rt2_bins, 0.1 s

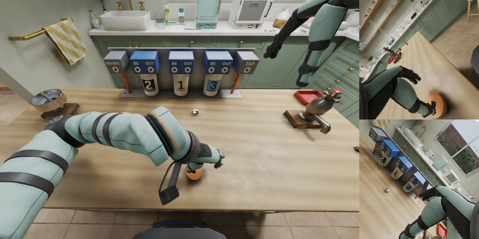R 441 -184 1126, 0 0 -100, 100 0 0, 81, tips 13 -10 103, 18 89 104, 3 90 105. L 345 -66 888, 0 0 -100, -22 98 -1, 64, tips 13 -1 104, 18 -77 106, 4 -77 105. Camera 233 -1 1224, 64 0 -77, 0 -100 0

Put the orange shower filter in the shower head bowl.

0 128 128 128 128 128 128 0 128 128 128 128 128 128 128 128 128 127 132 127 129 128 126 53 128 128 128 128 128 128 128 128 128
